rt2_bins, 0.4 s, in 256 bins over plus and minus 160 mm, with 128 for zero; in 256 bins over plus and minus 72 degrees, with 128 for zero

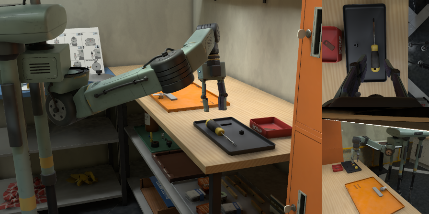R 694 94 95, 5 -25 -97, -98 -18 0, 46. Base. Camera 407 -1175 482, 8 95 -29, 100 -9 -2

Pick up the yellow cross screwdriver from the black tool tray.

0 129 125 120 127 128 130 158 128 128 128
